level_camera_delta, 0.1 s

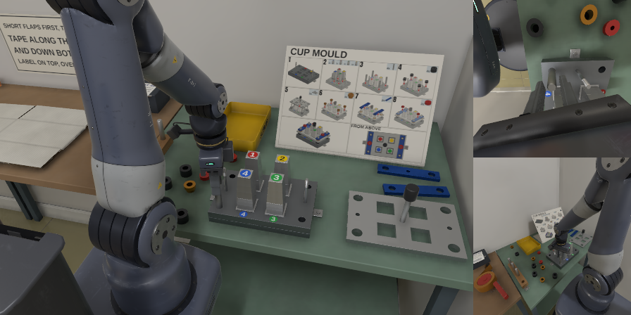R -77 578 657, 1 100 0, 1 0 100, 28. Base. Camera 681, -3 61 80, 100 5 0

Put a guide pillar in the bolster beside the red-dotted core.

R481470517500500500505
